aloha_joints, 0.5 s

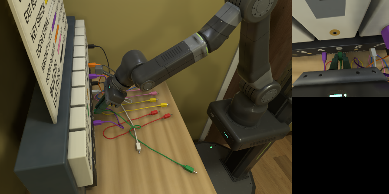R joints -2 39 79 -9 26 13, 724 -51 89, 58 -4 -81, -8 -100 0, 13. Torso joints 475. Camera 746 486 643, -26 -69 -68, -96 29 7
[-0.042, 0.689, 1.382, -0.150, 0.452, 0.233, 0.11, 0.475]

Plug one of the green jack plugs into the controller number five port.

[-0.041, 0.704, 1.364, -0.156, 0.443, 0.238, 0.00, 0.475]
